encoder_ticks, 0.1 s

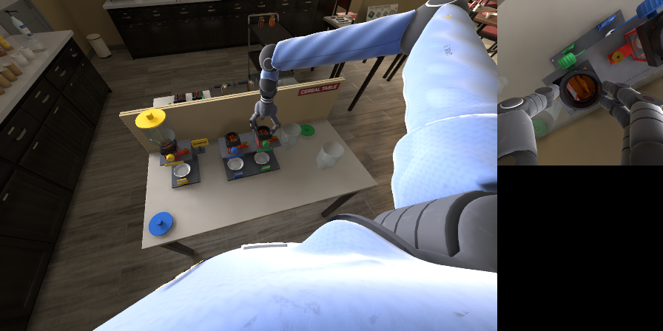R joints 98 43 -114 102 -71 2 94, 756 -280 280, 0 0 -100, 58 81 0, 71, tips 0 -47 176, 15 47 178, -15 45 178. Torso joints 867. Base. Head -15 56. Camera 127 -26 930, 54 -14 -83, -26 -97 0
3165,2540,755,3214,1238,2068,3118,71,0,-47,176,15,47,178,-15,45,178,867,0,0,2048,1878,2685

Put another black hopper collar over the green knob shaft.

3180,2542,755,3219,1229,2079,3121,78,0,-51,176,15,51,178,-15,49,178,868,0,0,2048,1878,2685
